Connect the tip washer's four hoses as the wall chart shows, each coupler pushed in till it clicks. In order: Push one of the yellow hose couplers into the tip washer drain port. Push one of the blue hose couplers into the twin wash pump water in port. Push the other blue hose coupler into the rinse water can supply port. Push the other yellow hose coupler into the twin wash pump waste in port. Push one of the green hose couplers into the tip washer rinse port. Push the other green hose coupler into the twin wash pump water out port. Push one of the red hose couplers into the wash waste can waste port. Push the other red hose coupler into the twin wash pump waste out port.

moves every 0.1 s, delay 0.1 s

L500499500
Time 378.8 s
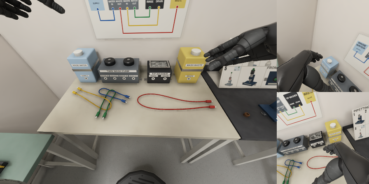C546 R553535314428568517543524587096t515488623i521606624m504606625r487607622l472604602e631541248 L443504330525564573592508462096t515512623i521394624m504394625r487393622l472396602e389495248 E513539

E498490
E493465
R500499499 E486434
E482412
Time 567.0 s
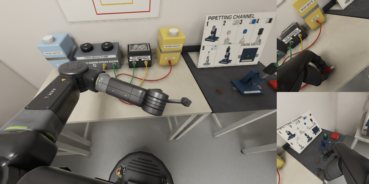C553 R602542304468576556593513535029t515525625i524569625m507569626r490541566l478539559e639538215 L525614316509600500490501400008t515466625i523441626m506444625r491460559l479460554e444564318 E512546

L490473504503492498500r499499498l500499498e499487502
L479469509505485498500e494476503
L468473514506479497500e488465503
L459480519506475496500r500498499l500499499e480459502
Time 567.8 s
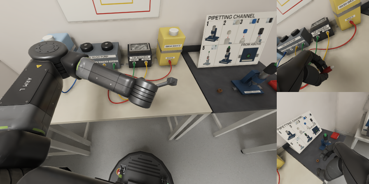C553 R602542304468576556593513535029t515525625i524569625m507569626r490541566l478539559e639538215 L503601327514598516538510408008t515465624i523441626m506444625r490457556l478458551e430544317 E512546

L449501525500473492500e460505488
L449501525499474492500e460506485
L449501525498474493500e461505484
L450500525497474493500e464504483
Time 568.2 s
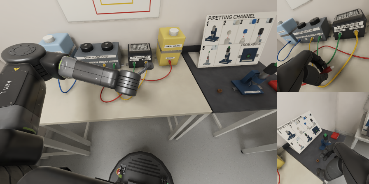C553 R602542304468576556593513535029t515525625i524569625m507569626r490541566l478539559e639538215 L484602337517596521568504427008t515465624i523441626m506444625r490457556l478458551e414547312 E512546

L450501525495474492500e466503482
L450500525494475492500e469502482
L450500526492475492500e471501482
L451500525491476493500e478501485
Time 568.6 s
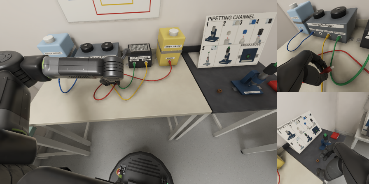C553 R602542304468577556593513535029t515525625i524569625m507569626r490541566l478539559e640538215 L465602347520596521588491454008t515465624i523441626m506444625r490457556l478458551e402547305 E512546

L451500526490475493500e484500488
L452500525489476494500
L453500525488476494500
L454501526487477495500
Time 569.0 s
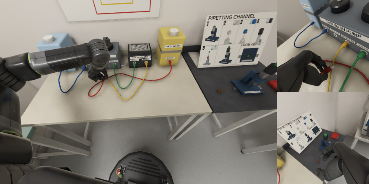C553 R602542304468576556593513535029t515525625i524569625m507569626r490541566l478539559e640538215 L447602357523596514597479487008t515465624i523441626m506444625r490457556l478458551e397548301 E512546

L458503527489481496500
L463505529492488498500
L471506526496494500500
L479506523
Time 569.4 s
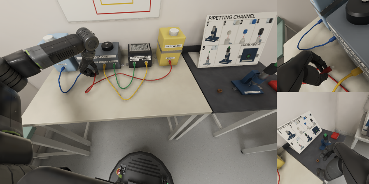C553 R602542304468577556593513535029t515525625i524569625m507569626r490541566l478539559e640538215 L431604367526596506596474512008t515465624i523441626m506444625r490457556l478458551e399549303 E512546

L487504515e506498504
L494502508501500500500
hold
hold
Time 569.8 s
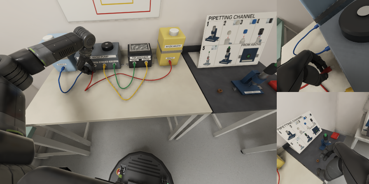C553 R602542304468577556593513535029t515525625i524569625m507569626r490541566l478539559e640538215 L427606372526596506596474513008t515465624i523441626m506444625r490457556l478458551e401548304 E512546

hold
L499499499
hold
L499498501501501500500
L500496506503503500500
L500496510505503501500
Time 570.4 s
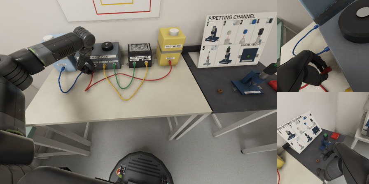C553 R602542304468577556593513535029t515525625i524569625m507569626r490541566l478539559e640538215 L427606374526596507596474511008t515465624i523441626m506444625r490457556l478458551e401548304 E512546

L500496511504503501500
L500498510503502501500
L499498509
L499499508
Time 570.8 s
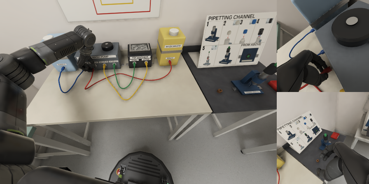C553 R602542304468577556593513535029t515525625i524569625m507569626r490541566l478539559e640538215 L427605378525596510596474507008t515465624i523441626m506444625r490457556l478458551e403548305 E512546

L499499506
L500499505
L499499505
L500499505
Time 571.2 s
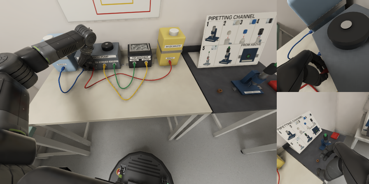C553 R602542304468577556593513535029t515525625i524569625m507569626r490541566l478539559e640538215 L427605380525596510596475508008t514465624i523441626m506444625r490457556l478458551e405548307 E512546

hold
hold
L500499503
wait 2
L501499504
L501498505
